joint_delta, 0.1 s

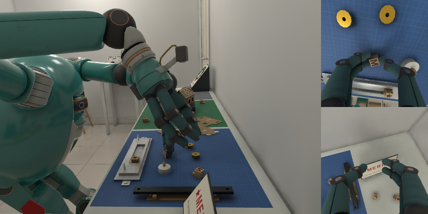R joints 94 120 -62 110 -100 70 -43, 497 -564 227, 49 -37 -79, -45 -88 13, 33, tips 0 -26 145, 12 25 147, -12 25 147. L joints 120 -8 -69 33 -98 91 -28, 488 -218 26, 0 3 -100, -7 -100 -3, 19, tips 0 19 145, 12 -17 147, -12 -17 147. Torso joints 384. Base. Camera 424 -937 379, 6 96 -26, 99 -8 -6

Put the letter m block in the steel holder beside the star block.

R500500500500500500500501t500500500i500500499m500500499 L500500500500500500500481t500492497i500506498m500507498
